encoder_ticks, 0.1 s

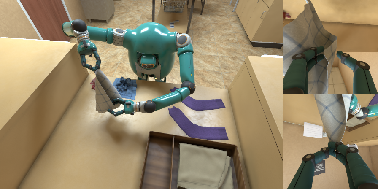R joints 108 90 -57 112 100 -56 -68, 532 -184 419, 69 49 -53, -58 82 0, 0, tips 0 0 142, 12 1 144, -12 1 144. L joints 71 28 -46 75 -55 36 23, 568 -143 164, 12 -99 -11, 99 12 1, 31, tips 0 24 145, 12 -24 146, -12 -24 146. Torso joints 459. Base. Camera 1015 179 878, -62 -17 -77, -21 98 -5
3281,3071,1399,3320,3182,1415,1272,0,0,0,142,12,1,144,-12,1,144,2861,2365,1519,2899,1425,2458,2308,31,0,24,145,12,-24,146,-12,-24,146,459,0,0,2048

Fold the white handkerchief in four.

3281,3071,1399,3320,3182,1415,1272,0,0,14,133,12,-11,138,-12,-10,138,2862,2364,1515,2902,1421,2448,2315,32,0,26,145,12,-24,147,-12,-24,147,459,0,0,2048
